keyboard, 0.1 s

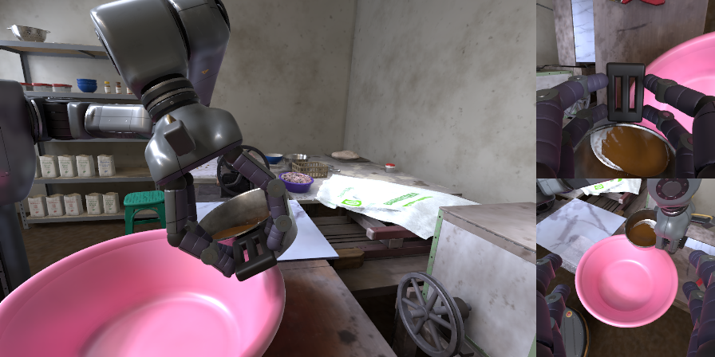R -323 -14 282, 64 58 51, 64 -4 -76, 151, tips 22 -87 176, 22 87 176, -22 87 176, -22 -87 176. L -20 164 298, 47 87 -11, -88 45 -16, 40, tips 22 29 175, 22 -31 175, -22 -30 176, -22 30 176. Camera 1136, 1 26 97, 100 -3 0

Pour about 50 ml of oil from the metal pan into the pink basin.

L> a11 s8 i1 l3 x15
